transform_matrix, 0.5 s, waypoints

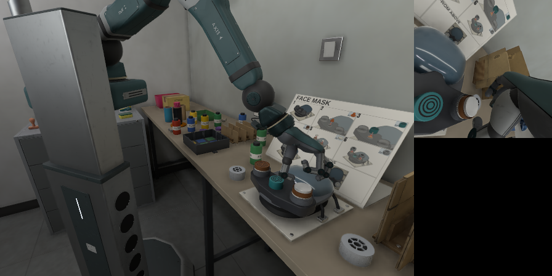R -9 -653 136, -34 -13 -93, 34 -94 0, 31, tips 15 15 107, 16 79 108, 6 44 70. Base. Camera -492 -613 420, 85 38 -36, 40 -92 -3
matrix: 0.877 0.341 -0.338 -0.009 0.317 -0.940 -0.126 -0.653 -0.361 0.003 -0.933 0.136; gripper: 0.031; thumb: 0.015 0.015 0.107; index: 0.016 0.079 0.108; middle: 0.006 0.044 0.070
base: 0.000 0.000 0.000

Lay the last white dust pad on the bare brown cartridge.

matrix: 0.874 0.351 -0.335 0.012 0.326 -0.937 -0.129 -0.649 -0.359 0.004 -0.933 0.242; thumb: 0.015 0.016 0.107; index: 0.015 0.078 0.107; middle: 0.006 0.044 0.074
base: 0.001 0.000 0.000
